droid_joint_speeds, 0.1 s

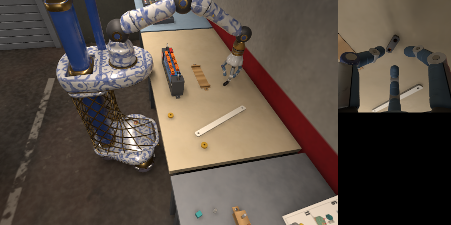R joints 7 60 -15 59 15 63 34, 650 -147 914, 0 0 -100, 57 -82 0, 40, tips 0 -28 147, 24 14 147, -24 14 147. Torso joints 586. Base. Camera 115 -961 1607, 15 64 -75, 98 -19 3

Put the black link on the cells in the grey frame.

[0.01, 0.08, 0.01, -0.02, 0.01, -0.06, 0.00, 0.72, 0.000, 0.000, 0.000, 0.000, 0.000, 0.000, 0.000, 0.000, 0.000, 0.000, 0.000, 0.000, 0.00]
